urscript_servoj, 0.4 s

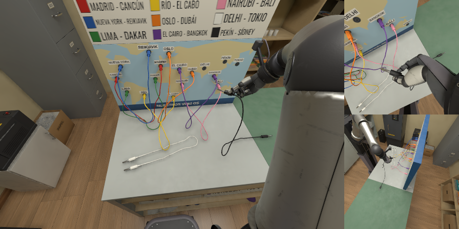R joints 149 2 -37 88 45 -69 24, 506 -273 276, 5 82 -57, 39 -54 -74, 3, tips 14 28 104, 14 50 105, 5 38 53, -9 36 47. Torso joints 789. Base. Head -6 49. Camera 128 -10 609, 66 -6 -75, -10 -99 0
servoj([2.6050, 0.0417, -0.6458, 1.5428, 0.7816, -1.2034, 0.4229])
rq_move(244)
set_thumb([0.014, 0.028, 0.104])
set_index([0.014, 0.050, 0.105])
set_middle([0.005, 0.038, 0.053])
set_ring([-0.009, 0.036, 0.047])
set_torso([0.789])
set_base([0.000, 0.000, 0.0000])
set_head([-0.1001, 0.8504])

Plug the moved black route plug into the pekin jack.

servoj([2.5575, -0.1520, -0.7383, 1.5627, 0.9044, -0.8970, 0.7680])
rq_move(255)
set_thumb([0.015, 0.042, 0.099])
set_index([0.016, 0.035, 0.100])
set_ring([-0.009, 0.037, 0.047])
set_base([0.000, 0.000, -0.0001])
